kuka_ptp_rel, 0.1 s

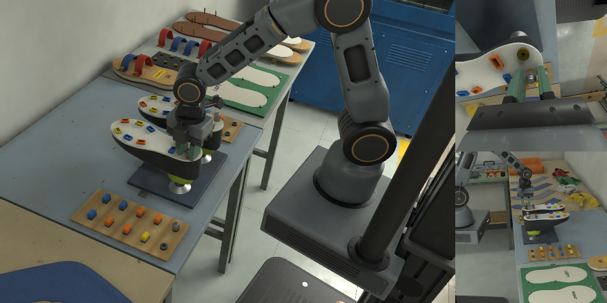R joints -29 19 117 0 45 -67, 405 190 168, -1 0 -100, -100 -10 1, 24. Torso joints 546. Base. Camera -41 811 830, 36 -67 -65, -83 -55 10

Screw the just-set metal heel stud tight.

PTP_REL {A1 0.14, A2 0.05, A3 -0.04, A4 0.06, A5 0.02, A6 -1.04}
GRIP(0.0)
